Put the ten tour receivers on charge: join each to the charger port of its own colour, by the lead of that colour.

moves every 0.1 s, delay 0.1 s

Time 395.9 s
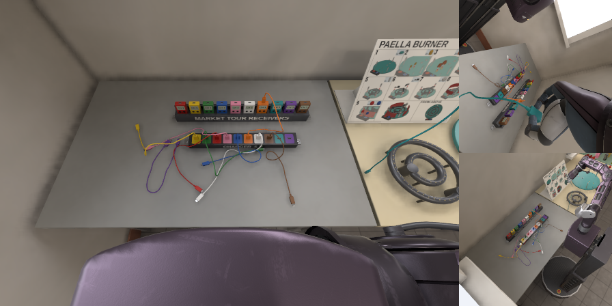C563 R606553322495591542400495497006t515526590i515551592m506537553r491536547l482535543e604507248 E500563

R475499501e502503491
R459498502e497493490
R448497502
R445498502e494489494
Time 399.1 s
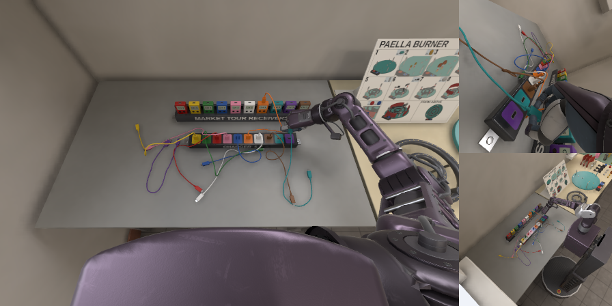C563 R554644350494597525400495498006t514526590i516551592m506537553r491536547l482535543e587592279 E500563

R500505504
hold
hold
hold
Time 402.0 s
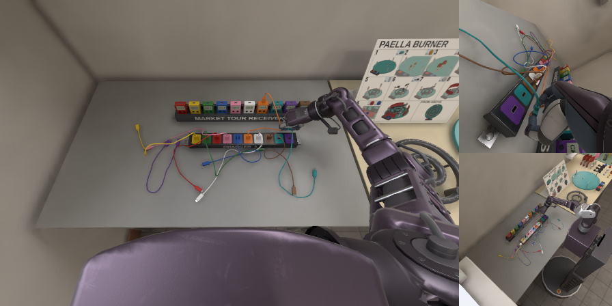C563 R554645350495599512400495499006t515526591i515551592m506537554r491535549l482535544e587589283 E500563

R500500462471500500500e504485508
R500504464475500500500e503488506
R499511475485500500500e501493505
R500516487e498498506
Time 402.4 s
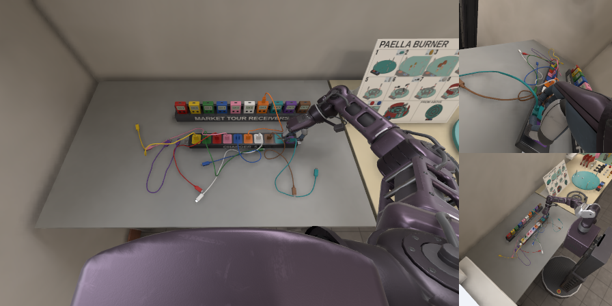C563 R554644335495597475400495501006t514526591i516551592m506537553r491536547l482535543e589583287 E500563

R500513498e495500505
R499506504503500500500e497499504
R498500507508500500500e505495499
R499497508514500500500
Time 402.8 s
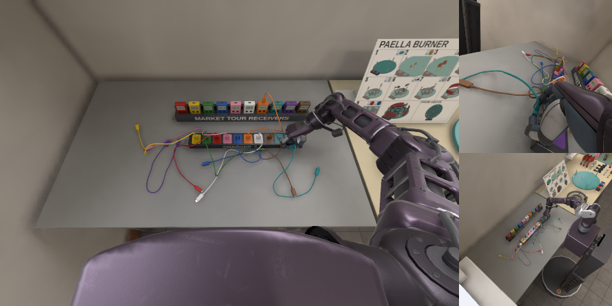C563 R555649332495595470400495502006t514526591i516551592m506537553r491536547l482535543e588582288 E500563

R499495508518500500500
R499496508520500500500
R499497506519500500500
R499499504516500500500
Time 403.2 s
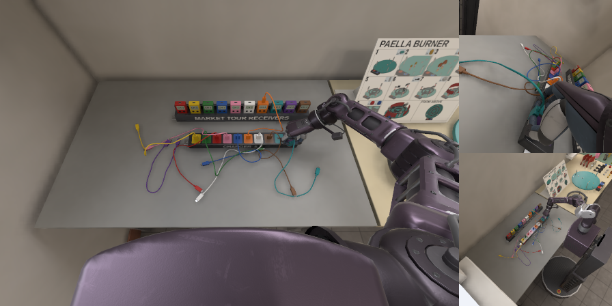C563 R555648336495600492400495500006t514526591i516551592m506537553r491536547l482535543e593579284 E500563

R499499503510500500500
R499499501
R499498499
R499497497
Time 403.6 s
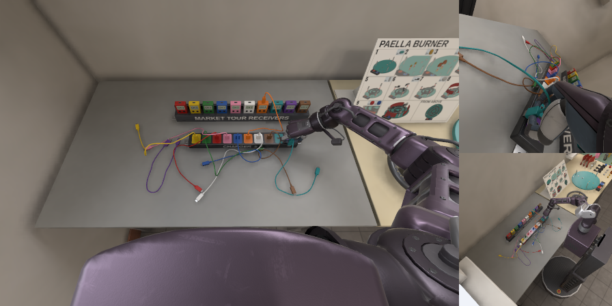C563 R555648338495600507400495499006t515526591i516551592m506537553r491536547l482535543e596579280 E500563

R499493497498500500500
R500491498496500500500
R499492499
R499497500
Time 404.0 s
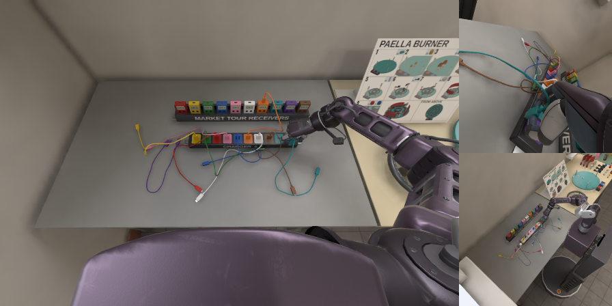C563 R555645337495600505400495500006t514526591i516551592m506537553r491536547l482535543e597578280 E500563

hold
hold
hold
hold
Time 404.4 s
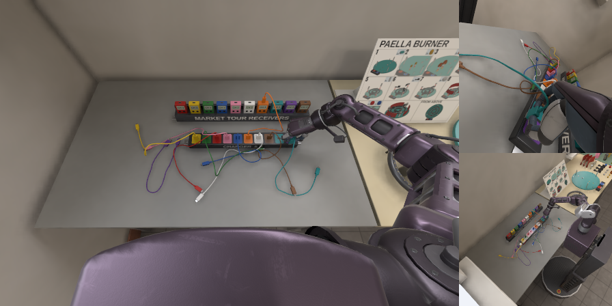C563 R555645337495600503400495500006t514526591i516551592m506537553r491536547l482535543e597578280 E500563

R499499499
hold
R499500498
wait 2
R499499500
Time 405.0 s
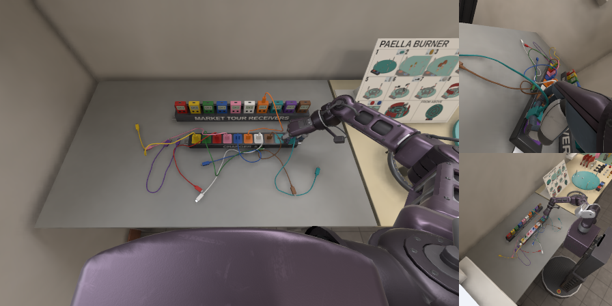C563 R555645337495600503400495500006t514526591i516551592m506537553r491536547l482535543e597578280 E500563

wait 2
R486493510498500500500t501512494i501489494
R475489519497500500500t502518490i502484490
R474492520497500500500t503521488i504481488
R482499513i504481487
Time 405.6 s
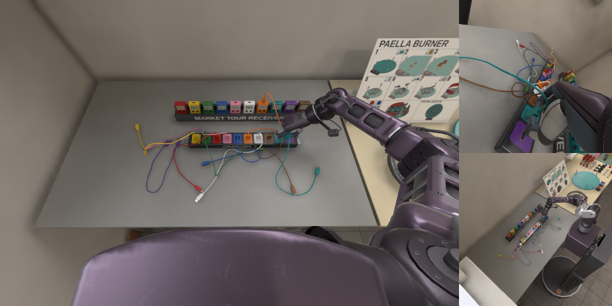C563 R549642342495600501400495500006t514526591i516551592m506537553r491536547l482535543e594578284 E500563

Rl500500499
R497500501
hold
hold
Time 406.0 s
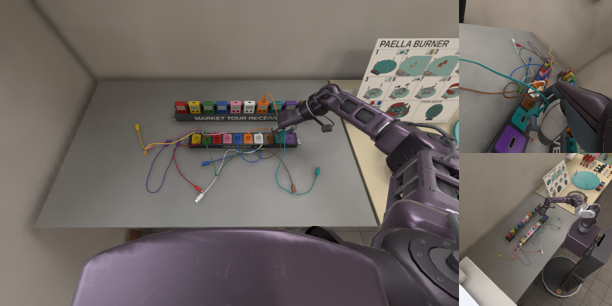C563 R546643344494600500400494500006t514526591i516551592m506537553r491536547l481535543e590579288 E500563

R500503500503501503500
R501506501505502506500
R501507501505502506500
R500506500
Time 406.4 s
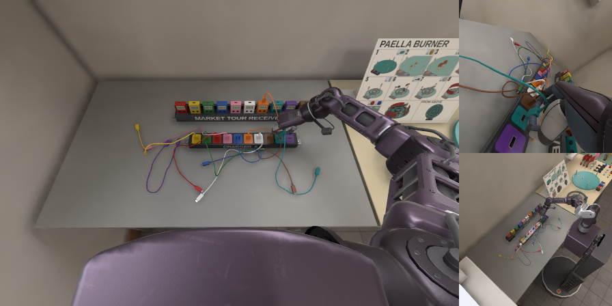C563 R546644345490599504401489501006t514526591i516551592m506537553r491536547l481535543e591580286 E500563

R499504499
R498503499
R499502499
R499502499
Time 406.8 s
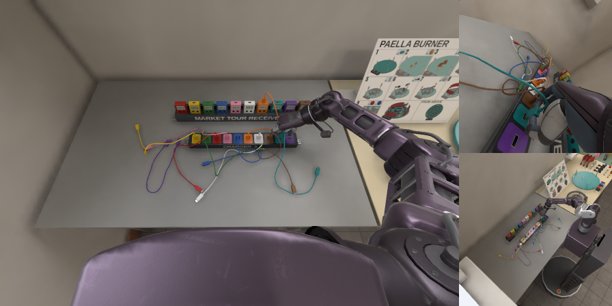C563 R546646345488599506401488501006t514526591i516551592m506537553r491536547l481535543e591581286 E500563

R500501500500498499500
R500501501500497499500
R500501500500499500500
R500501498500502500500
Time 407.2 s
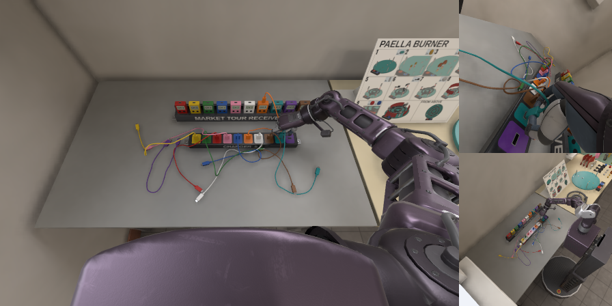C563 R546646345488599505401488499006t515526591i516551592m506537553r491536547l481535543e590582286 E500563

R499501497500504500500
R497501498500504500500
R496501500500501500500
R497501501500498500500
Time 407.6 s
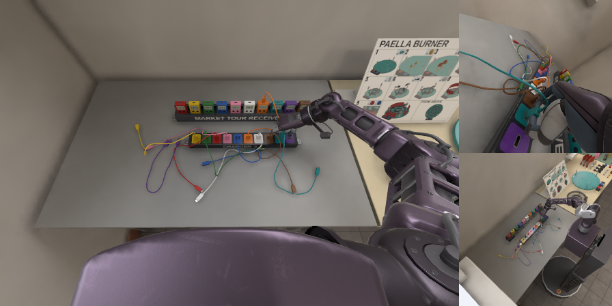C563 R546647345488599506401488503006t515526591i516551592m506537553r491536547l481535543e591582285 E500563

R499501501
R500502501
R500502500
R499502498
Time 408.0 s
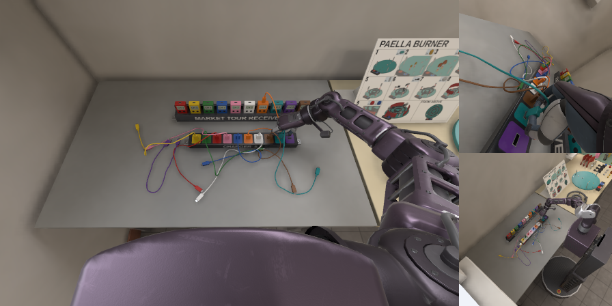C563 R546647345488599505401488501006t515526591i516551592m506537553r491536547l481535543e590582286 E500563

R499503498
hold
hold
Rt503524485i504478484
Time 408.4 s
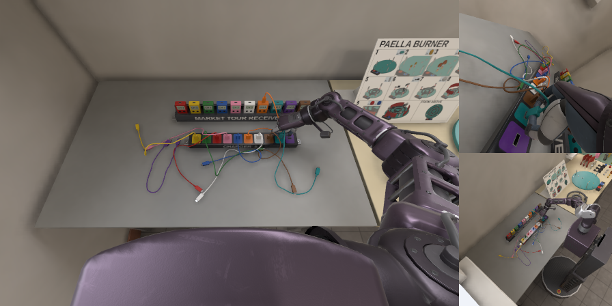C563 R546647345488599506401488502006t515526591i516551592m506537553r491536547l481535543e590582286 E500563

R498502498t503527482i505476481
R498502497t504528481i506475480
hold
R498503497
R498504497
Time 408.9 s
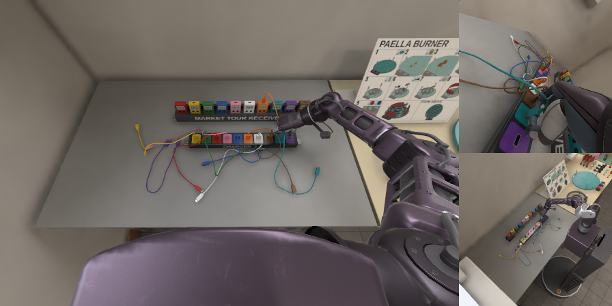C563 R546647345488599506401488501005t514526591i515551592m506537553r491536547l481535543e590582286 E500563

R498505498500501499500
R498506499499503499500
R499506498499501500500
R499506497500498500500
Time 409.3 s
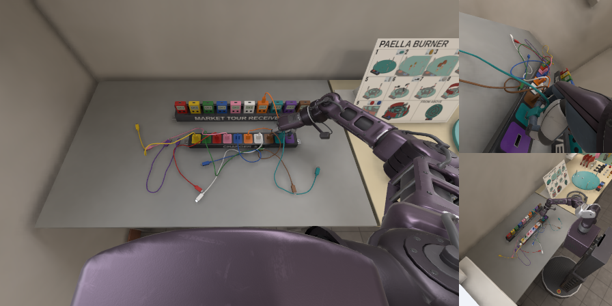C563 R546647345489599506401488503005t514526591i515551592m506537553r491536547l481535543e590582286 E500563

R499506498500496500500
R498507499499496500500
R498507498499498500500
R497507497500501500500
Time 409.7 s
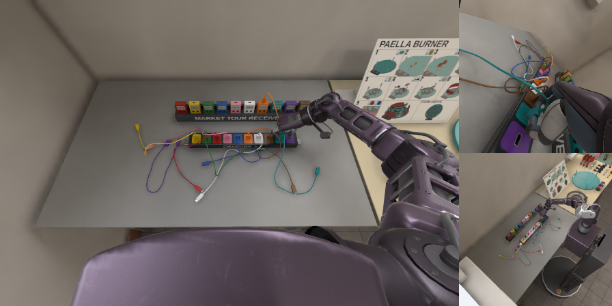C563 R546647345488599505401488500005t514526591i515551592m506537553r491536547l481535543e590582287 E500563

R498507498500504499500
R498508499499504499500
R498508499499501500500
R498507498499498500500
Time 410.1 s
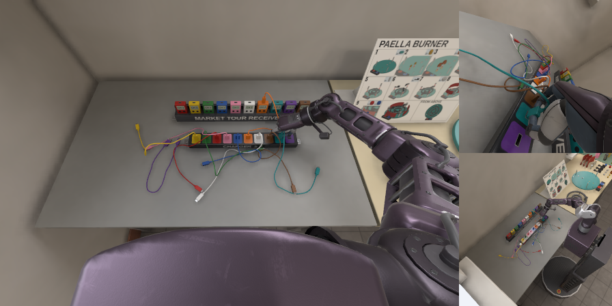C563 R546648345489599506401488504005t514526591i515551592m506537553r491536547l481535543e590582286 E500563

hold
R498505498500498500500
R498505498
hold
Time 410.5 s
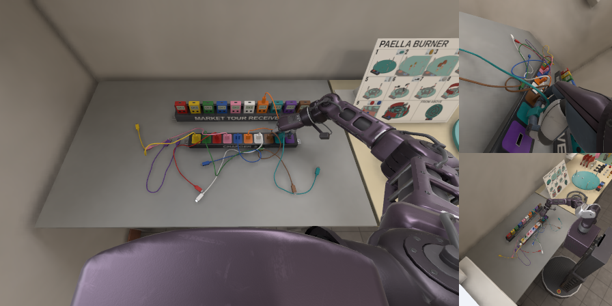C563 R546648345488599506401488502005t514526591i515551592m506537553r491536547l481535543e590583286 E500563

hold
R498504498
R498503498
R498502498
R498501498
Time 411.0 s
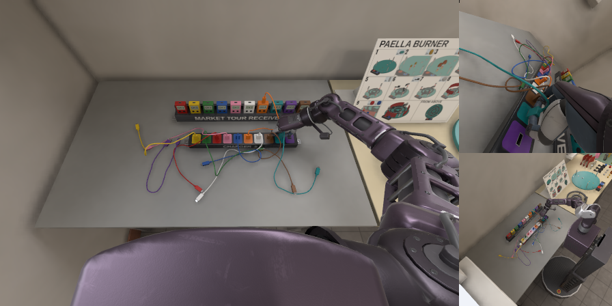C563 R546648345488599506401488501005t514526591i515551592m506537553r491536547l481535543e590583286 E500563

hold
hold
Rt504526482i506476482r500500501l500500501
Rt502516491i503486491m500499504r500498502l501499502
Rt501502498i501500498m500501506r500499504l501499504
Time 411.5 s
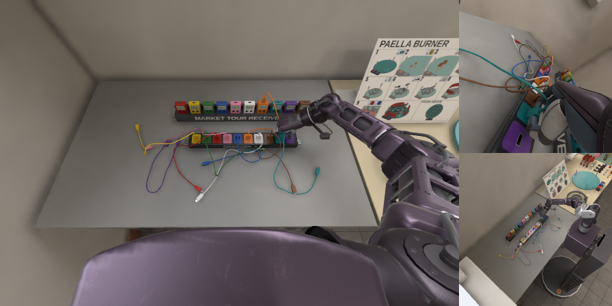C563 R546648344488599506401488501005t514526591i515551592m506537553r491536547l481535543e590582286 E500563

Rt500497499i499505499m500501507r500499505l501499506
Rt500496499i499506499m500500503r500499504
Rt500496500i499506500m499500503r500500502
Rm499500503r500500502
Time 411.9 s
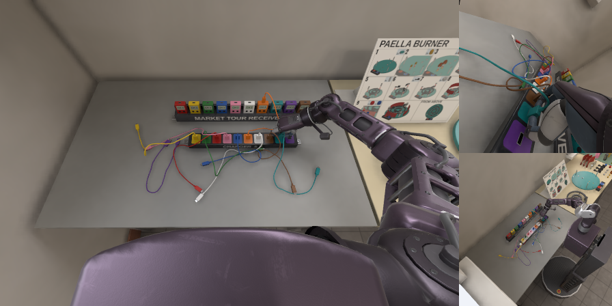C563 R546648344488599505401488501010t514523590i515553591m506537560r492534553l482533549e590583285 E500563

Rt500500501i499505501l500500501
R497500498500500500500t500501500i499505501m500499502r500500502
R497500498500500502500
R497500499500500504500i499505502
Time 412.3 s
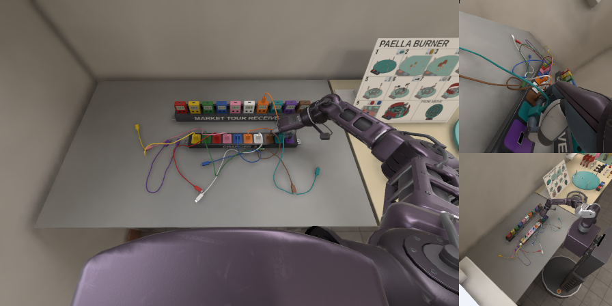C563 R546648344487599505401487502011t514523591i515555591m505537563r492534555l482533550e590583285 E500563

R498500499500500505500
R498499499500499506500m500500499
R498500499500499506500
R498499499500500505500
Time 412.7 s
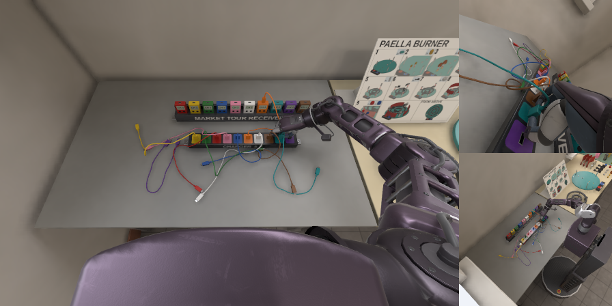C563 R546648344480598505402480501011t514523590i514557592m505537563r492534555l482533550e589584285 E500563

R498499499500500504500
R498497499
R499495499500500500500i500501500
R499491499497499496500
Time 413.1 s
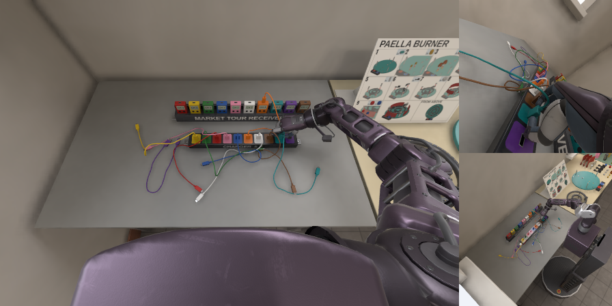C563 R546648344475597505403475501012t514523590i514558592m505537562r492534555l482533550e588585285 E500563

R499488500492498491500i500499500
R498487500491497487500i500498499
R498490500494498486500
R498494499498500489500
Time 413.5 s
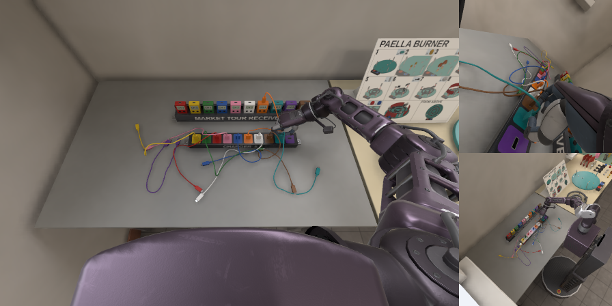C563 R546644344488599496401488500011t514523590i514558592m505537562r492534555l482533550e589581288 E500563

R499497499i500499500
hold
hold
hold
R500500499t500504500i500495500
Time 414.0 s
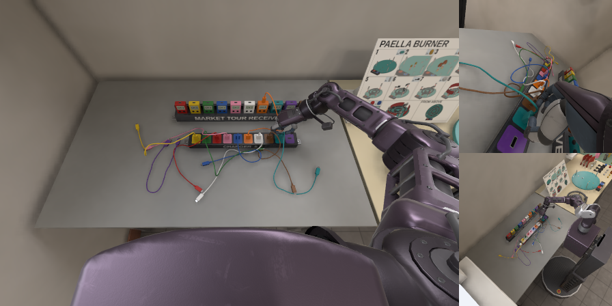C563 R546643344495600495400495501011t514523590i514557591m505536562r492534555l482533550e589579289 E500563

R501500499
Ri500495500
R500500499t500502500i500495500
R500502499
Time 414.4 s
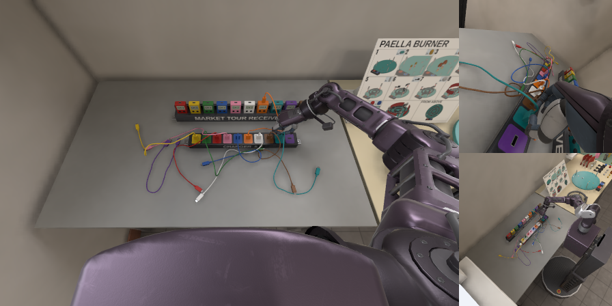C563 R547643344495600495400495500004t514527590i515551592m505536562r492534555l482533550e589579289 E500563

R499503499t500502500i500496500
R498503500t501500499i501497498
R498502500t501509495i502490494m500500499r500500499l500500498
R498503499t500501499i500497499m500500501r500499500l500499500
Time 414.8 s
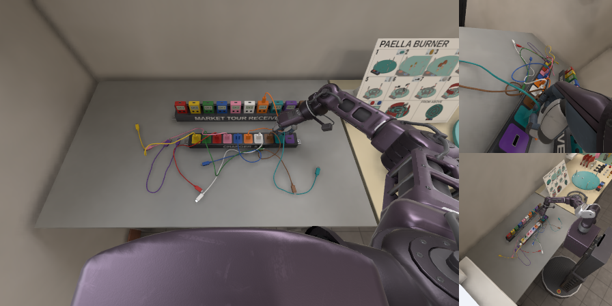C563 R547644344495600495400495501001t515528590i516547591m505536562r492534555l482533550e589579289 E500563

R498504498t501508497i502491496m500500499r500500499l501500499
R498505499t502514493i503486492m500500497r500500498l501500498
R498506500m500500497
R499506500m500500497r500500498
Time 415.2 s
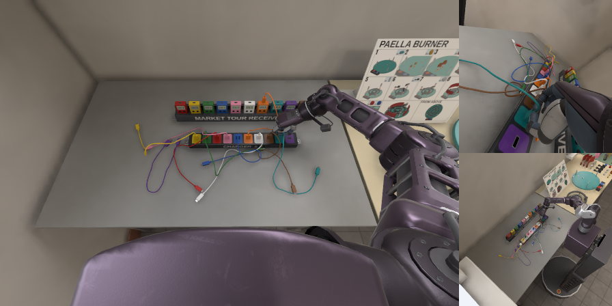C563 R546645344494600495400494501000t515530589i516545590m505536560r492534553l482533548e588580290 E500563

Rt501512494i502488493m500500497r500500498l500500498
Rt501511495i502489494r500500498
Rt501509496i502490495m500500497r500500498l500500498
Rt501509497i501491496r500500498l500501498
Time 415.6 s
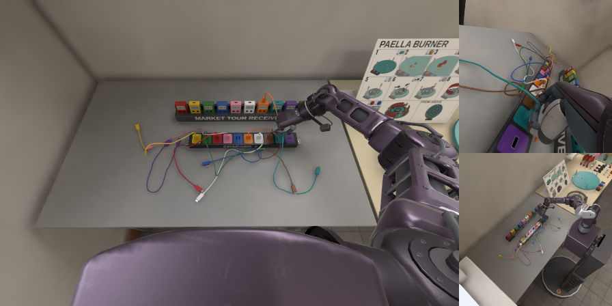C563 R546645345494600495400494501000t515530589i516546590m505536556r492534551l482533546e588580290 E500563

R500504499t501507497i501493496l500500499
R500502498t500501500i499500499m500500503r500500502l501500501
R500501498t499494502i496508500m500500505r500500504l500500503
R500499499t500491502i498511501m500500505r500500503l500499503
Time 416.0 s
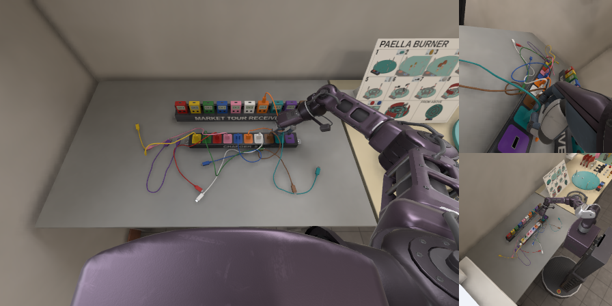C563 R546645344495600495400495501000t514531589i516546590m505536556r492534551l482533545e588580290 E500563

R499498499t500489502i498511501l500500501
R499497499t500491502i499509501m500500502r500500502l500500501
R499496499t500496501m500500502l500500501
R499494499t500501500
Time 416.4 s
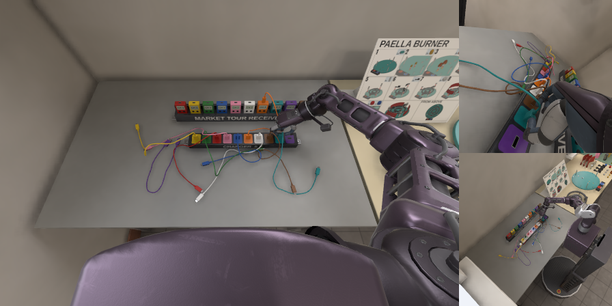C563 R546644344495600495400495500015t514520591i514560591m505536561r492534554l482533548e589579289 E500563

R499490500r500500501l500500501
R499482500l500500501
R498474497i500498500
R498468491502500500500i500497500l501500501
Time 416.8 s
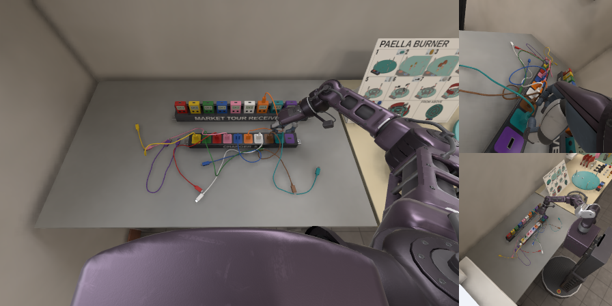C563 R546639344495600495400495500014t514522591i514561592m505536562r492534555l482533549e590578289 E500563

R499468483503500500500i500497500
R499471474504500500500
R499479475
R499489485
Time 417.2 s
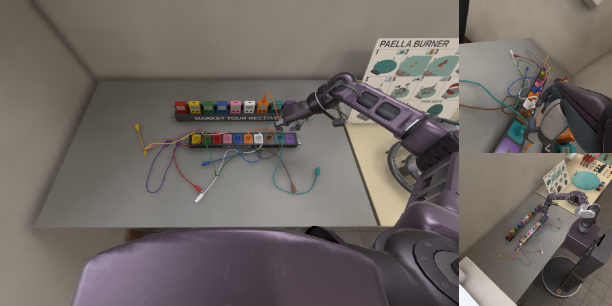C563 R546628337495600500400495500012t514522591i514557592m505536562r492534555l482533550e598571283 E500563

hold
R499500500500500500500
hold
hold
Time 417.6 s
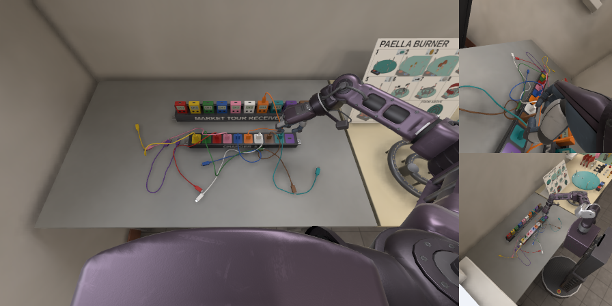C563 R546626335495600500400495500012t514522591i514557592m505536562r492534555l482533550e600570280 E500563

R487484506t500499500
R475468512500502500500
R465460517500502499500
R465464516500502499500
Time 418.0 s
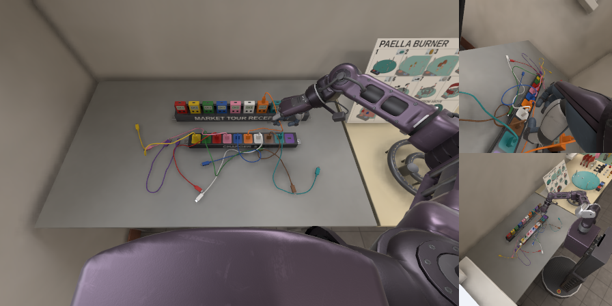C563 R540618338495600500400495502013t514521591i514557592m505536562r492534555l482533550e599568283 E500563

R475477511
R489490504500501500500
hold
hold
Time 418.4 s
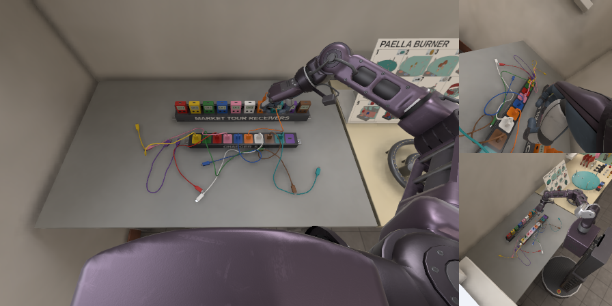C563 R532611342496600500400496503013t514521590i514557592m505536562r492534555l482533550e595566290 E500563

hold
B501502504
B506506514
B513512528
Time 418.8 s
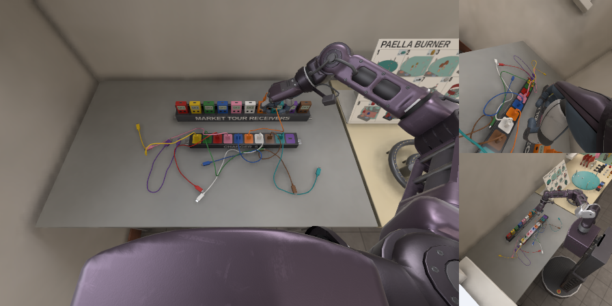C563 R532611342496600500400496503013t514521590i514557592m505536562r492534555l482533550e595566289 E500563

B519519542
B524525554
B527529563
B529531569
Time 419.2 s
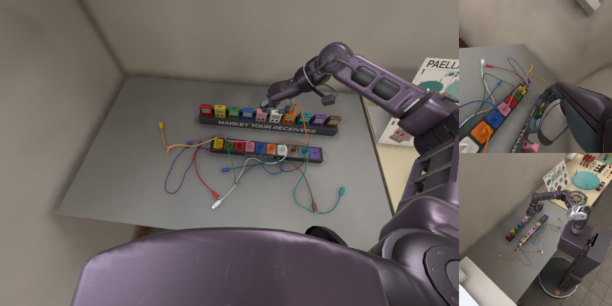C563 R532611342496600500400496503013t514521591i514557592m505536562r492534555l482533550e597566286 E500563

B530533572
B530532571
B528530567
B525527560
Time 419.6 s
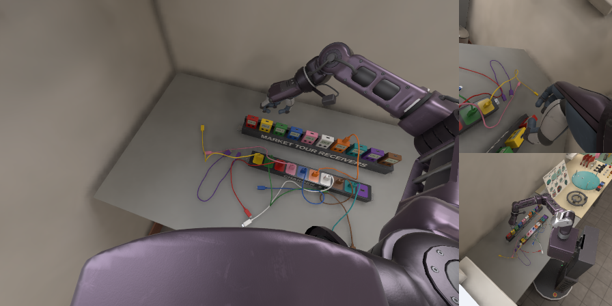C563 R532611342496600500400496503013t514521591i514557592m505536562r492534555l482533550e598566285 E500563

B521523550
B516516537
B510510523
hold
